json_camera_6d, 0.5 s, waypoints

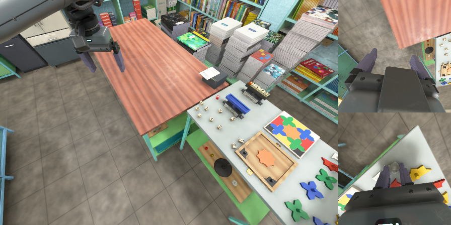R 834 251 544, 0 53 85, 6 85 -53, 28. L -221 -162 442, 0 53 85, 100 -1 1, 94. Base. Camera 1418, 0 -53 -85
{"right": {"position": [0.834, 0.251, 0.544], "rotation": [0.998, -0.050, 0.030, 0.059, 0.848, -0.527], "gripper": 0.028}, "left": {"position": [-0.221, -0.162, 0.442], "rotation": [-0.016, -0.849, 0.529, 1.000, -0.014, 0.008], "gripper": 0.094}, "base": [0.000, 0.000, 0.000]}

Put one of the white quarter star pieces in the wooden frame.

{"right": {"position": [0.833, 0.251, 0.545], "rotation": [0.998, -0.051, 0.029, 0.059, 0.848, -0.526], "gripper": 0.000}, "left": {"position": [-0.221, -0.162, 0.442], "rotation": [-0.016, -0.849, 0.529, 1.000, -0.014, 0.008], "gripper": 0.094}, "base": [0.000, 0.000, 0.000]}
